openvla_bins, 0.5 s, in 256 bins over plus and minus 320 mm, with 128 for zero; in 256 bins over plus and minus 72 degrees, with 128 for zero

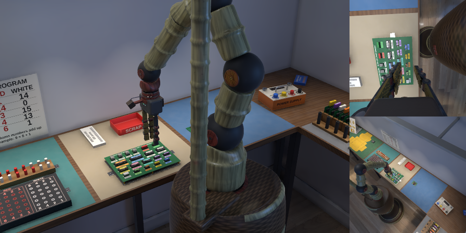R -86 81 1563, 2 87 49, 52 41 -75, 39. Base. Camera 990, -1 -87 -49

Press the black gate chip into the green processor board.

149 122 133 128 127 129 154 128 128 128
